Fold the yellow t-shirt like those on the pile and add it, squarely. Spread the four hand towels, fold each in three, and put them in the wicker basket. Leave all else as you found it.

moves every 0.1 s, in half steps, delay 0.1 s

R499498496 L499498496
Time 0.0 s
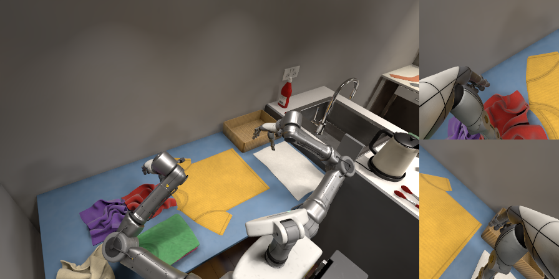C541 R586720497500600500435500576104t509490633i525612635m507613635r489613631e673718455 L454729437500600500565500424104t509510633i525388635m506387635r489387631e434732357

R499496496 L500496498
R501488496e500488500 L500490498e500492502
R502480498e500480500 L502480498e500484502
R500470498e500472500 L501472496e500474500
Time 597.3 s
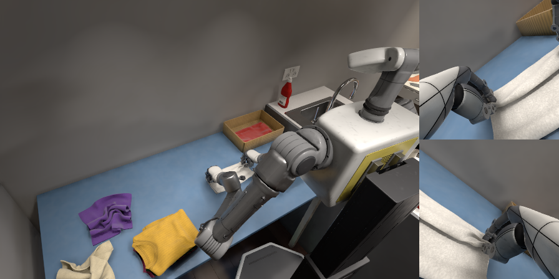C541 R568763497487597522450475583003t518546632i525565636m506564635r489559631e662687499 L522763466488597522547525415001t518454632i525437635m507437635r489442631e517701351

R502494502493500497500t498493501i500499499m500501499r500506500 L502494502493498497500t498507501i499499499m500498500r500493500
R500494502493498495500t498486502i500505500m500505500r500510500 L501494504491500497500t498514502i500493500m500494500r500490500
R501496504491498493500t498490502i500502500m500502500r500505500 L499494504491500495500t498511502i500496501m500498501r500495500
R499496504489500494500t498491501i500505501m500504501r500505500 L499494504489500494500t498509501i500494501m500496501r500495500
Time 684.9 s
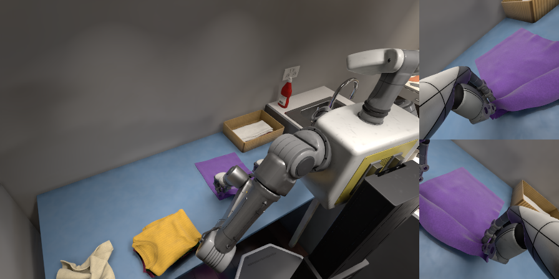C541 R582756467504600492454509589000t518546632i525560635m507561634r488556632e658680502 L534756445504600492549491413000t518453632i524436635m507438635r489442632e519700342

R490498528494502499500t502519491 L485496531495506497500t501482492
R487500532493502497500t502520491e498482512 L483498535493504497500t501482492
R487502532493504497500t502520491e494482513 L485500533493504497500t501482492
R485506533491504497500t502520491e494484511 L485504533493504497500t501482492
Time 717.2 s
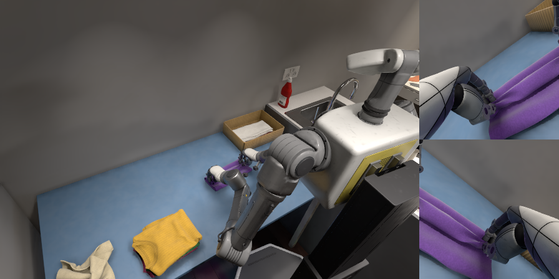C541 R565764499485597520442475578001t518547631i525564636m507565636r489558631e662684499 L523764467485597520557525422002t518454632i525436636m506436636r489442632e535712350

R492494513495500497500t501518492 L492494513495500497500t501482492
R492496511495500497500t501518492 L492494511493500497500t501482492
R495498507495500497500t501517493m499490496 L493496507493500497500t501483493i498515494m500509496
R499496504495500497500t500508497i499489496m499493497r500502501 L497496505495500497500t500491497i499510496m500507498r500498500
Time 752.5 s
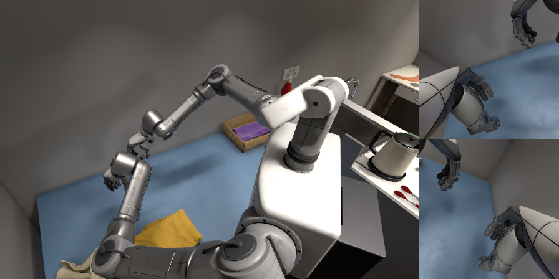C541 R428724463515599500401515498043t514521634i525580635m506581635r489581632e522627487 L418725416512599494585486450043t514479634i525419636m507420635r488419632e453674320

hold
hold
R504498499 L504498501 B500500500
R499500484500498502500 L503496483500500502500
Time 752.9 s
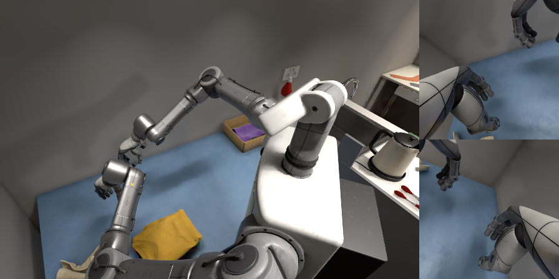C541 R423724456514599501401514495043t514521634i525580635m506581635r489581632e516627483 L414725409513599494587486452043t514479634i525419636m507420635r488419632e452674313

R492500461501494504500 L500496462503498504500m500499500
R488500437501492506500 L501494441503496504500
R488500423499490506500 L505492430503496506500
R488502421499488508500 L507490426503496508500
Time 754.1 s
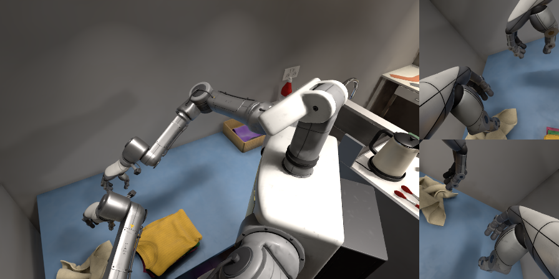C541 R415726418501600500403501474045t514520634i525581635m506582635r489582632e505641473 L416721374501600500591499458045t514480634i525419636m507419635r488418632e455681276

R507496517
hold
hold
hold
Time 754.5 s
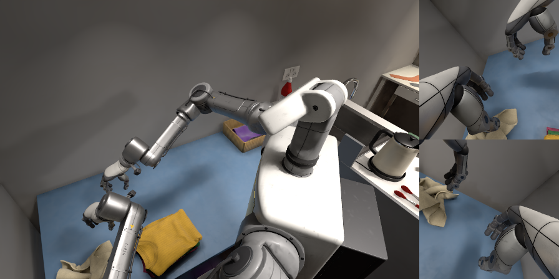C541 R415726418501600500403501474045t514520634i525581635m506582635r489582632e506641473 L416721374501600500591499458045t514480634i525419636m507419635r488418632e455681276

hold
B500501492
B501502478
B502504461
B503506447
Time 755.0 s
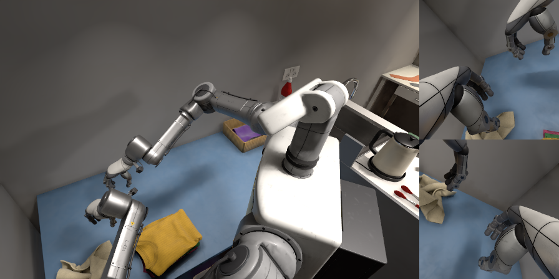C541 R419726426501600500402501480045t514520634i525581635m506582635r489582632e513641476 L417721382501600500588499453045t514480634i525419636m507419635r488418632e451681283

B503507436
B503508432
L504498497 B503508435
B503506442
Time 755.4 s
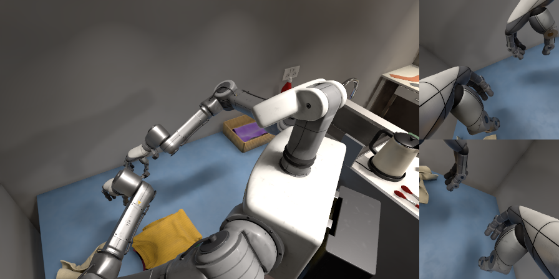C541 R434726449501600500400501497045t514520634i525581635m506582635r489582632e531641481 L424721406501600500579499439045t514480634i525419636m507419635r488418632e442681298

B502505455
B501503471
hold
hold
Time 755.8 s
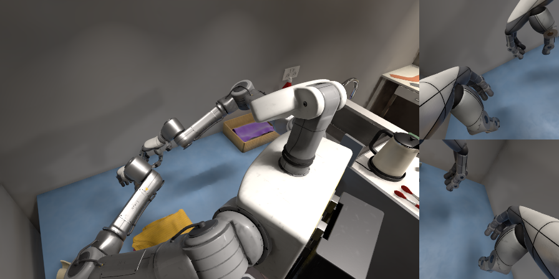C541 R446726462501600500400501508045t514520634i525581635m506582635r489582632e550641483 L432721421501600499572499430045t514480634i525419636m507419635r488418632e436681315

hold
hold
hold
hold
R495498483500496500500 L489496496
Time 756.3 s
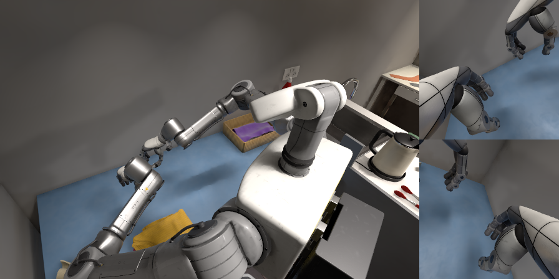C541 R446726462501600500400501508045t514520634i525581635m506582635r489582632e550641483 L432721420501600500572499430045t514480634i525419636m507419635r488418632e436681315

R488498463500492500500m500499500 L473496494
R479500443500488500500 L454494491
R473500431500484500500 L444494489
R470502424500482500500 L437492488
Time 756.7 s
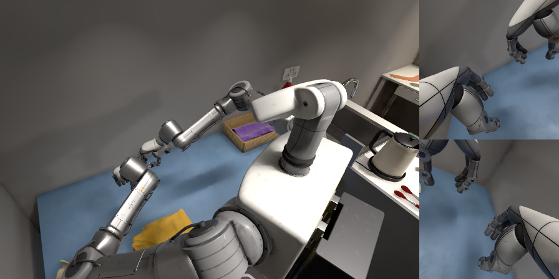C541 R443726456501600500400501503045t514520634i525581635m506581635r489582632e546642482 L426721420501600499572499430045t514480634i525419636m507419635r488418632e435679313

R470504424500482502500i500499500e449506472 L439492487
R472506425500484502500 L442492489
R470504428500484502500 L442490489502498502500
R470506426500484500500 L446490488
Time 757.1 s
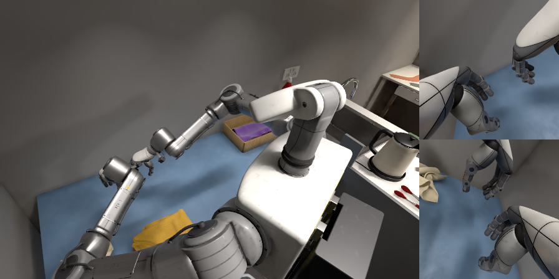C541 R436728440501600500400501490044t514520634i525581635m506581635r489582632e537643476 L413720417501600499572499430045t514480634i525419636m507419635r488418632e432675310

R470508426500486500500 L445492486
R470510428500486502500 L447492486e485476496
R470508428500486502500r500499500 L449492488
R471508430500488502500e452508455 L449492486
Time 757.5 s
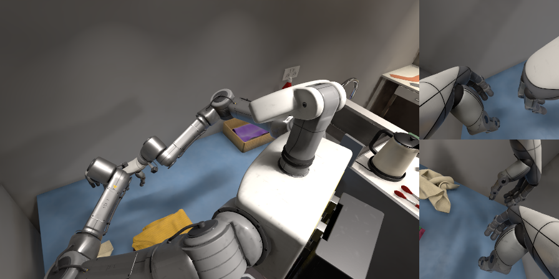C541 R429730424501600500402501479044t514520634i525581635m506581635r489582632e527646469 L401719415501600500572500431045t514480634i525419636m507419635r488418632e429671308

R471510430498488502500e450508451 L451492487
R471512430498488502500 L453492487500502502500
R471514432500490502500 L455494485
R471516432500490502500 L455492485500504500500
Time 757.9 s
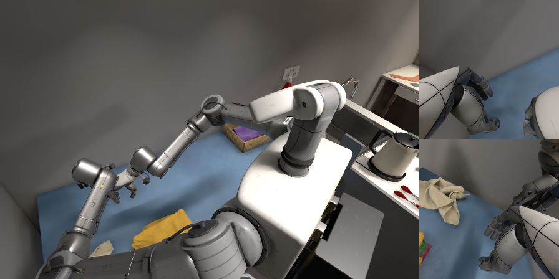C541 R421733408500600500405500469044t514520634i525581635m506581635r489581632e515648456 L388717412500600500571500430045t514480634i525419636m507419635r488418632e427666306

R471518432498490502500 L457492486500506500500
R471522432498490502500 L457492486500506502500
R469524434501490504500 L457492486500508502500
R469526434501492504500e462516425 L459492486500510500500
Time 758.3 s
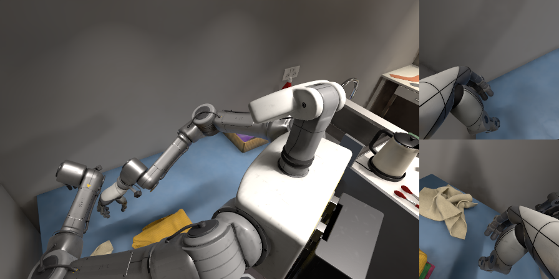C541 R414738393500600499407499462044t514520634i525580635m506581635r489581632e507652443 L378717409500600500568500427045t514480634i525419636m507419635r488418632e425663305

R471526434499492504500 L461492486500510500500
R469528434499492504500 L461492484500510502500
R472530438499494504500e476530411 L463492484500512502500
R478524449500496502500e485532419 L472494486500510500500
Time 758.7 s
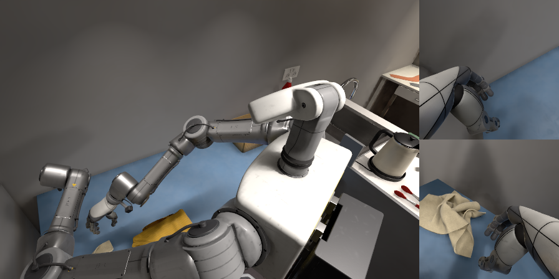C541 R408743381498600499410498457044t514520634i525580635m506581635r489581632e502655431 L370716406500600500563500423045t514480634i525419636m507419635r488418632e423660305

R486516464500496502500e492526436 L483494493500506500500
R495508483 L493496497
R501500496
hold
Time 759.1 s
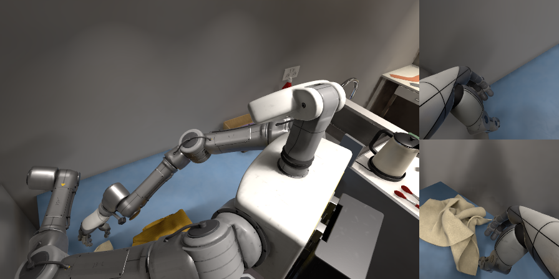C541 R404748372498600498411497454044t514520634i525580635m506581635r489581632e500659419 L365715404500600500559500419045t514480634i525419636m507419635r488418632e423657305

hold
hold
hold
R508496501 L504498501
R511496504 L507498505
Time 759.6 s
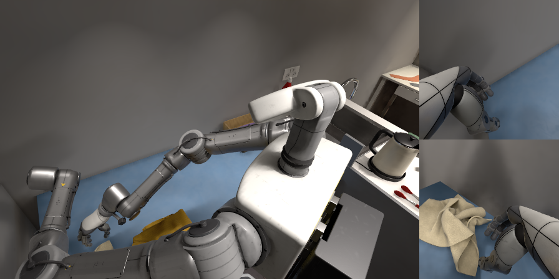C541 R403748372497600498411497455044t514520634i525580635m506581635r489581632e500660419 L365715404500600500559500420045t514480634i525419636m507419635r488418632e423657305

hold
hold
hold
hold
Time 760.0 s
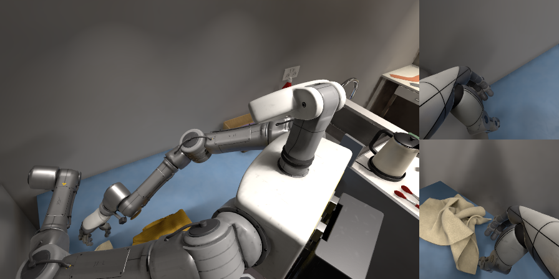C541 R404748373497600498411497455044t514520634i525580635m506581635r489581632e500660420 L366715404500600500559500420045t514480634i525419636m507419635r488418632e423658306

R506500499 L504500499
R506510501e497514494 L504512499e499512506
R506528501e497530496 L504528499e499530506
R506542501e497544494 L504542499500502500500e499544508
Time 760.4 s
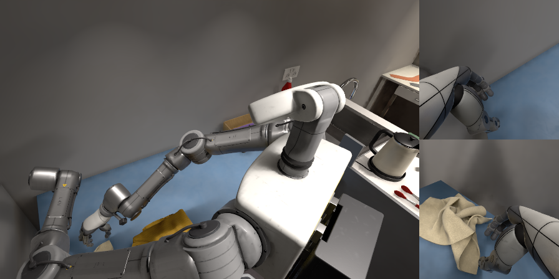C541 R404750373497600498411497455044t514520634i525580635m506581635r489581632e500661420 L366718404500600500559500420045t514480634i525419636m507419635r488418632e423658306

R504550499e498550488 L502550502e502548510
R506552499e500552486 L502552502e504550510
R506546499e500548490 L504546499e504548510
R506532501e498540498 L504534499e501542506
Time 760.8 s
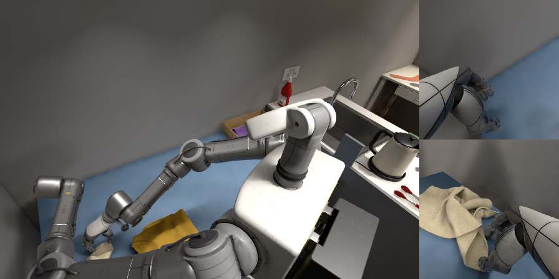C541 R404761373497600498411497455044t514520634i525580635m506581635r489581632e500671419 L366729404500600500559500419045t514480634i525419636m507419635r488418632e423668306

R506518501e497526505 L504518499e499530504
R506504501e498510500 Le499512506
hold
hold
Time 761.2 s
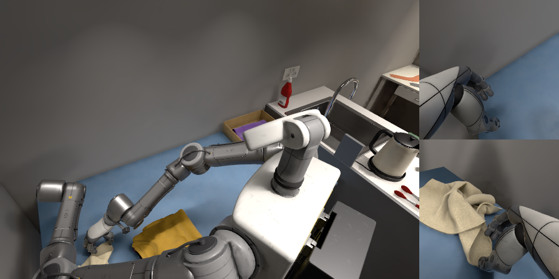C541 R404765373497600498411497455044t514520634i525580635m506581635r489581632e500677420 L365732404500600500559500419045t514480634i525419636m507419635r488418632e422674306

hold
hold
R504500499
R504504499i500501500r500501500
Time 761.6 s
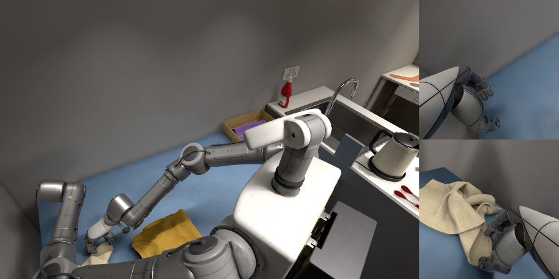C541 R404765373497600498411497455044t514520634i525580635m506581635r489581632e500677420 L366732404500600500559500419045t514480634i525419636m507419635r488418632e422674306

R506510497500500502500
R506512497m500501500
R504512497498500502500
R504508497
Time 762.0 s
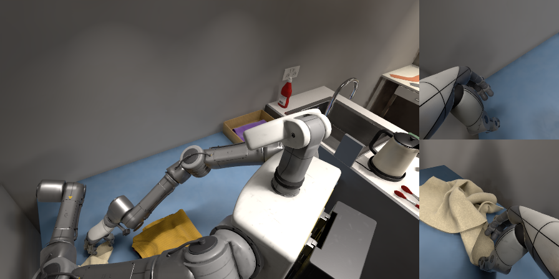C541 R404767373496600498411496455045t514520634i525581635m506581635r489582632e501679418 L366732404500600500559500419045t514480634i525419636m507419635r488418632e422674306

hold
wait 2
Ri499501500
R506500501
R506502501t500499500
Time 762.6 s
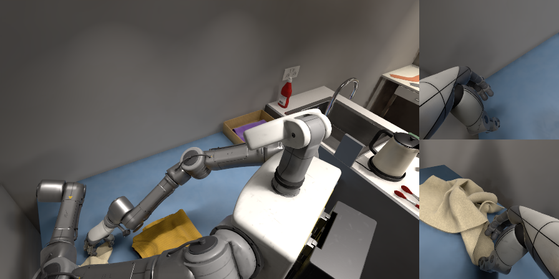C541 R404768372496600498411495455045t514520634i525581635m506582635r489582632e501680417 L366732404500600500559500419045t514480634i525419636m507419635r488418632e422674306

hold
R506502499
hold
Rt500501500r500498500
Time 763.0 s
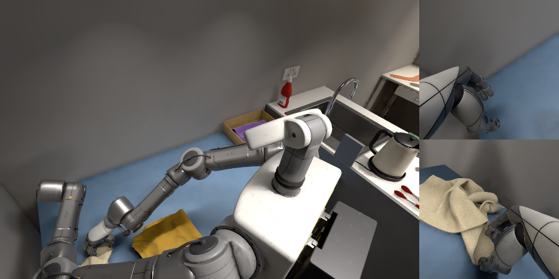C541 R403769372496600498411495454046t513520634i524582635m506582635r489582632e501680416 L366732404500600500559500419045t514480634i525419636m507419635r488418632e422674306

Rt501510499i500495500m500497500r500494500
Rt501519497i500490499m500495499
Rt502528493i499485497m500492498
R504502499500500502500t502524493i499486497m500491498r500496500
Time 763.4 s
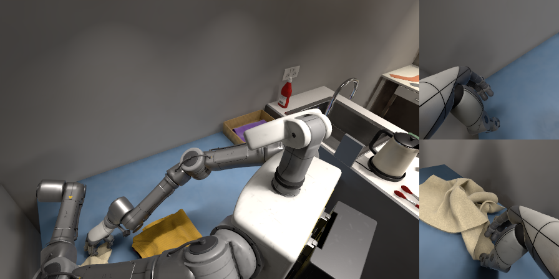C541 R404769372496600498411495454029t516531633i524575635m506578635r489577632e501680416 L366732404500600500559500419045t514480634i525419636m507419635r488418632e422674306

Rt500515496i499490498m500492499r500495500
R506498501498500502500t499508498i500492498m500493499r500494500
R506500501t498502500i500495499m500496500r500495500
Rt498501500m500496500r500495500
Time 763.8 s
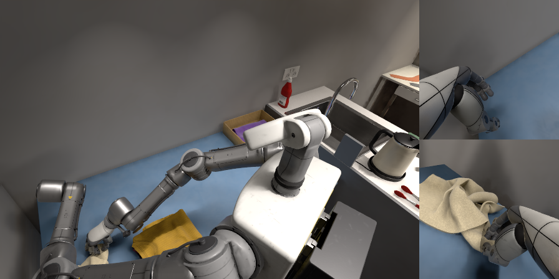C541 R403769372495600497411494454005t518547629i524566633m506570633r489571632e501680416 L366732404500600500559500419045t514480634i525419636m507419635r488418632e422674306

R506500499t498498501i500497500r500496500
R506502499t499503499i500494499m500496500
R506502499500500502500t499504500r500498500
R506502499t500510496i499492497m500495499r500498500
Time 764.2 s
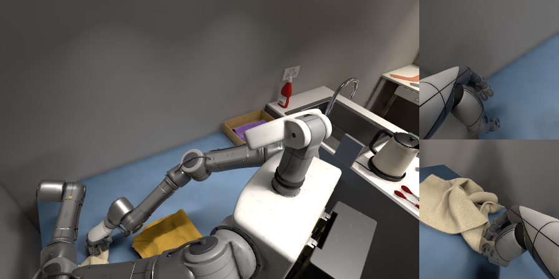C541 R403769372494600497411494454004t518545630i524564634m506567634r489566632e501681415 L366732404500600500559500419045t514480634i525419636m507419635r488418632e422674306

Rt500512496i499491497m500495499
R506504499t500513495i499490497m500494499r500498500
R506504499500500500500t500513495
R506502499t500513495i499489497m500494499r500498500
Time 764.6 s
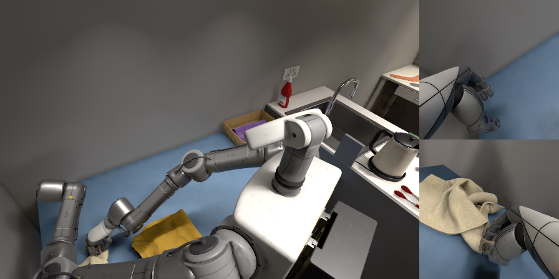C541 R402769372493600497411493454002t518546630i525564634m507566634r489564632e501681415 L366732404500600500559500419045t514480634i525419636m507419635r488418632e422674306

Rt500514494i498488496m500494498
R506504499498500500500t501514494r500498500
Rt501515494m499493498
R508502499t501515494
